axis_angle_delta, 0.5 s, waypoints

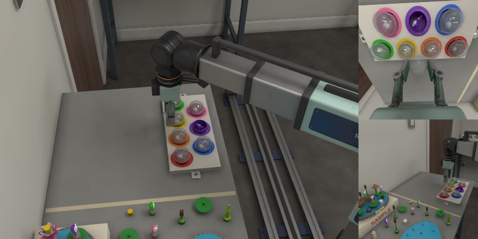R 169 -653 78, 0 0 -100, 65 76 0, 44. Base. Camera 720 -101 861, -51 -48 -72, -68 73 0

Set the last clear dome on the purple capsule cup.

position: -6.5 6.0 -2.1; rotation: 0.59 0.79 0.17 0.2; gripper: 4.1
